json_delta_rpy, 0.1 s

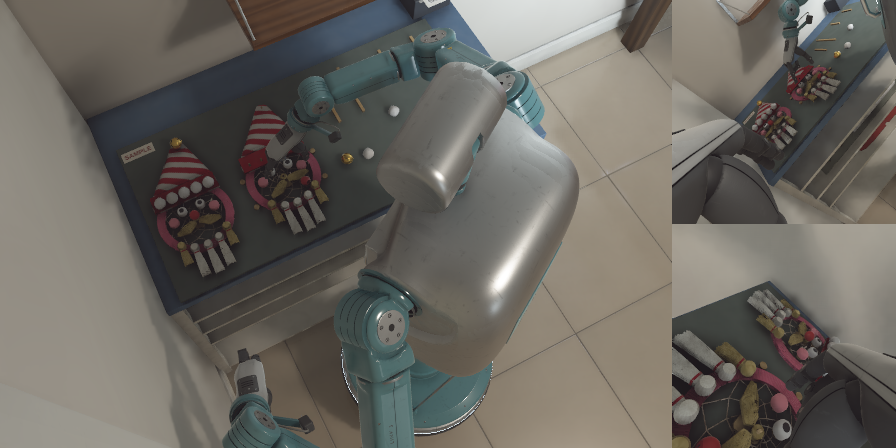R 477 -76 82, -3 0 -100, 49 87 -2, 61, tips 15 -4 124, 15 101 125, 6 43 75. L 179 409 281, 0 0 -100, -77 64 0, 96, tips 15 12 123, 21 -106 124, 4 -106 125. Base. Camera -78 497 1553, 23 -32 -92, -84 -55 -2

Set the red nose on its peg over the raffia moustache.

{"right": {"position": {"x": -1.2, "y": -1.2, "z": -1.0}, "rotation": {"roll": -0.2, "pitch": 3.7, "yaw": 1.3}, "grip": 0.45, "thumb": {"thumb_x": -0.5, "thumb_y": 3.1, "thumb_z": -0.1}, "index": {"index_x": -0.5, "index_y": -5.7, "index_z": -0.1}}}
